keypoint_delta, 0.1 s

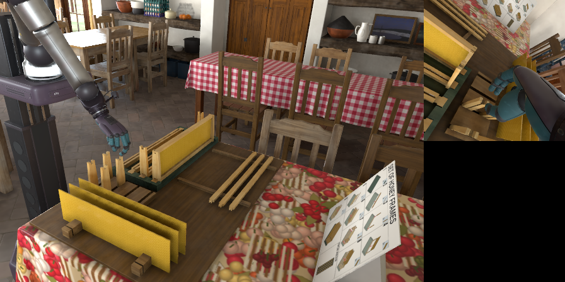R -310 584 1047, -1 100 0, 87 0 -49, 25, tips 15 27 124, 23 67 125, 7 67 126, -10 40 66, -21 39 60. Base. Camera 1526, 2 45 89, 100 -5 0

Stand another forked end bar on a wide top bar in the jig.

R499510499502501499503501501t500500500i500501500m500500500r500500500l500500500 B500500500
